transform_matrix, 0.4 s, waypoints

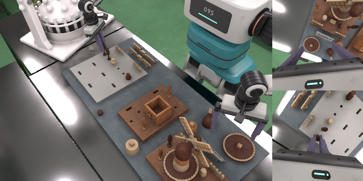R 417 -456 72, -9 18 -98, 89 46 0, 14. L 380 360 181, 0 1 -100, 50 -86 -1, 128. Base. Camera 910 545 997, -36 -53 -77, -78 62 -6
right matrix: -0.451 0.888 -0.091 0.417 0.869 0.460 0.184 -0.456 0.206 0.004 -0.979 0.072; gripper: 0.014
left matrix: 0.865 0.502 -0.002 0.380 0.502 -0.865 0.005 0.360 0.001 -0.006 -1.000 0.181; gripper: 0.128
base: 0.000 0.000 0.000

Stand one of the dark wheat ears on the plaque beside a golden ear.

right matrix: -0.451 0.888 -0.091 0.417 0.869 0.460 0.184 -0.456 0.206 0.004 -0.979 0.086; gripper: 0.011
left matrix: 0.865 0.502 -0.002 0.380 0.502 -0.865 0.005 0.360 0.001 -0.006 -1.000 0.180
